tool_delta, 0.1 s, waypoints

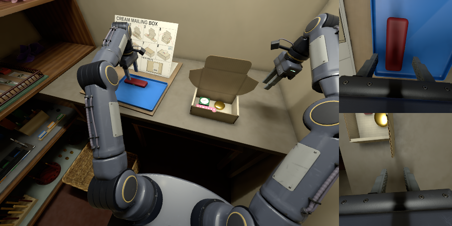R 431 377 457, -18 98 4, 29 1 96, 34. L -214 458 645, -1 100 0, -36 0 -93, 72. Base. Head 16 52. Camera 546, 0 79 61, 100 0 0

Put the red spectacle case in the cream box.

R500500500 L503499519500500499500 B500500500 E496500
